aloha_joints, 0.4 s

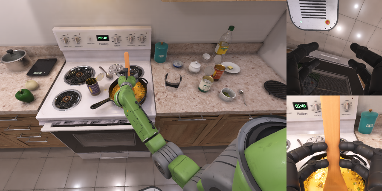R joints -18 0 38 69 117 55 -56, 727 -130 1099, 93 -28 -25, -29 -96 -1, 18, tips 18 -18 130, 18 15 129, -18 16 129, -18 -18 130. L joints -3 -54 14 126 147 105 60, 167 193 826, 0 0 -100, 0 100 0, 59, tips 18 38 147, 18 -38 147, -18 -38 147, -18 38 147. Torso joints 796. Base. Head -18 50. Camera 104 -22 1639, 61 -20 -77, -31 -95 0
[-0.056, -0.946, 0.253, 2.203, 2.569, 1.825, 1.052, 0.47, 0.018, 0.038, 0.147, 0.018, -0.038, 0.147, -0.018, -0.038, 0.147, -0.018, 0.038, 0.147, -0.318, 0.006, 0.671, 1.200, 2.035, 0.959, -0.982, 0.14, 0.018, -0.018, 0.130, 0.018, 0.015, 0.129, -0.018, 0.016, 0.129, -0.018, -0.018, 0.130, 0.796, 0.000, 0.000, 0.000, -0.310, 0.872]

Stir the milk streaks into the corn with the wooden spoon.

[-0.053, -0.945, 0.253, 2.202, 2.569, 1.825, 1.048, 0.47, 0.018, 0.037, 0.147, 0.018, -0.038, 0.147, -0.018, -0.038, 0.147, -0.018, 0.038, 0.147, -0.172, 0.062, 0.661, 1.132, 2.197, 0.825, -1.058, 0.02, 0.018, -0.004, 0.122, 0.018, -0.009, 0.111, -0.018, -0.008, 0.112, -0.018, 0.008, 0.113, 0.796, 0.000, 0.000, 0.000, -0.310, 0.872]
